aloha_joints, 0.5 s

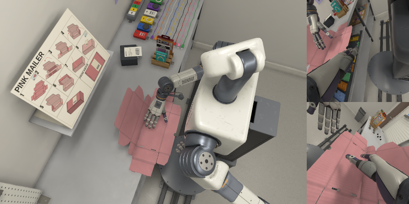R joints -8 32 -35 113 47 -60 -54, 295 -89 818, 7 -1 -100, 7 100 0, 48, tips 77 71 96, 24 128 112, 4 139 115, -17 138 104, -38 117 92. L joints -64 12 -19 119 11 -30 -44, 43 92 779, -7 8 -99, -61 79 11, 30, tips 55 -104 75, 27 -144 97, 4 -153 102, -18 -145 98, -39 -121 88. Torso joints 842. Base. Camera 164 412 2122, 13 -40 -91, -94 -33 1
[-1.110, 0.209, -0.335, 2.079, 0.190, -0.531, -0.766, 0.31, 0.055, -0.104, 0.075, 0.027, -0.144, 0.097, 0.004, -0.153, 0.102, -0.018, -0.145, 0.098, -0.039, -0.121, 0.088, -0.144, 0.558, -0.605, 1.977, 0.820, -1.047, -0.947, 0.50, 0.077, 0.071, 0.096, 0.024, 0.128, 0.112, 0.004, 0.139, 0.115, -0.017, 0.138, 0.104, -0.038, 0.117, 0.092, 0.842, 0.000, 0.000, 0.000]

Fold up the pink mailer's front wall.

[-1.110, 0.209, -0.336, 2.079, 0.190, -0.531, -0.766, 0.31, 0.056, -0.104, 0.075, 0.026, -0.143, 0.098, 0.004, -0.153, 0.103, -0.018, -0.145, 0.098, -0.040, -0.123, 0.085, -0.144, 0.558, -0.605, 1.976, 0.820, -1.047, -0.947, 1.00, 0.016, -0.012, 0.123, 0.021, 0.106, 0.124, 0.004, 0.106, 0.125, -0.013, 0.107, 0.122, -0.028, 0.105, 0.102, 0.842, 0.000, 0.000, 0.000]
